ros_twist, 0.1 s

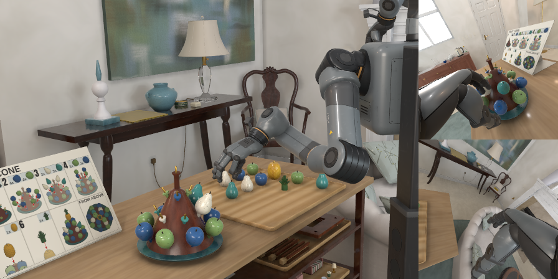R 545 -64 505, 0 0 -100, 100 0 0, 96, tips 17 -13 122, 29 106 123, 6 107 125, -18 107 121. L 130 533 193, 10 35 -93, 68 -71 -19, 62, tips 17 -7 124, 27 -86 125, 6 -86 125, -13 -40 67. Base. Camera -1316 632 645, 97 -3 -23, -4 -100 -4

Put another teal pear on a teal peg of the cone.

right_twist: {linear: {x: 0.000, y: 0.000, z: 0.000}, angular: {x: 0.00, y: 0.00, z: 0.00}}
right_gripper: {position: 0.096}
right_thumb: {thumb_x: 0.000, thumb_y: 0.000, thumb_z: 0.000}
right_index: {index_x: 0.000, index_y: 0.000, index_z: 0.000}
right_middle: {middle_x: 0.000, middle_y: 0.000, middle_z: 0.000}
right_ring: {ring_x: 0.000, ring_y: 0.000, ring_z: 0.000}
left_twist: {linear: {x: 0.214, y: -0.098, z: -0.040}, angular: {x: -0.24, y: 0.09, z: -0.15}}
left_gripper: {position: 0.062}
left_thumb: {thumb_x: 0.000, thumb_y: 0.000, thumb_z: 0.000}
left_index: {index_x: 0.000, index_y: 0.000, index_z: 0.000}
left_middle: {middle_x: 0.000, middle_y: 0.000, middle_z: 0.000}
left_ring: {ring_x: 0.000, ring_y: 0.000, ring_z: 0.000}
cmd_vel: {linear: {x: 0.000, y: 0.000}, angular: {z: 0.00}}
